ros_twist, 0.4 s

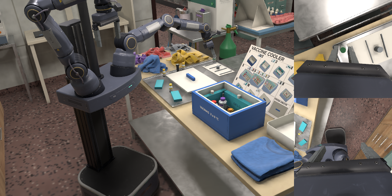R 332 -200 504, 0 0 -100, 0 -100 0, 110. L 344 831 62, 28 18 -94, 54 -84 0, 29. Base. Camera 1231 -1088 883, -56 68 -48, 80 59 -10

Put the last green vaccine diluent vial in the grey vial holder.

right_twist: {linear: {x: 0.000, y: 0.000, z: 0.000}, angular: {x: 0.00, y: 0.00, z: 0.00}}
right_gripper: {position: 0.110}
left_twist: {linear: {x: 0.000, y: -0.001, z: -0.001}, angular: {x: 0.00, y: 0.00, z: 0.00}}
left_gripper: {position: 0.000}
cmd_vel: {linear: {x: 0.000, y: 0.000}, angular: {z: 0.000}}
